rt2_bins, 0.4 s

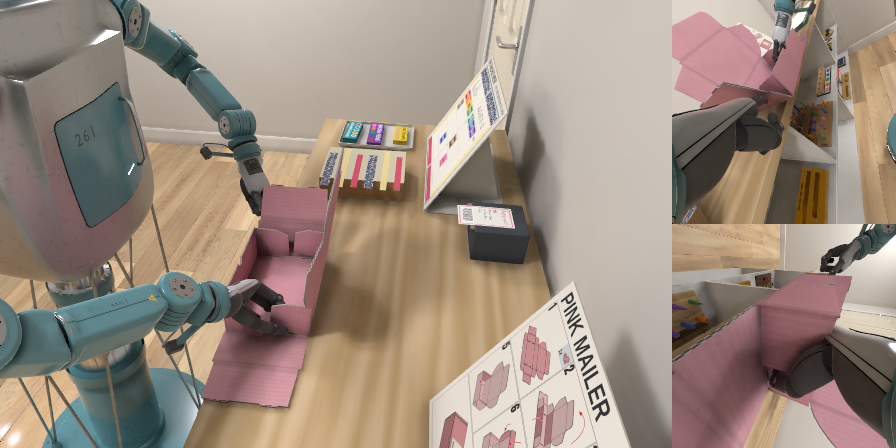R 453 -97 821, 77 6 -63, -6 100 2, 11, tips 15 32 123, 21 70 129, 4 45 124. L 315 237 814, 8 -9 -99, -61 78 -12, 0, tips 26 -84 87, 22 -146 93, 5 -40 64. Base. Camera 647 -760 1489, -12 82 -56, 99 15 1

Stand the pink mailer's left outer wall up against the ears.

0 128 128 128 128 128 128 255 128 128 128 128 128 128 128 128 128 157 119 146 143 140 76 255 128 128 128 138 136 136 128 128 128 128 128 128
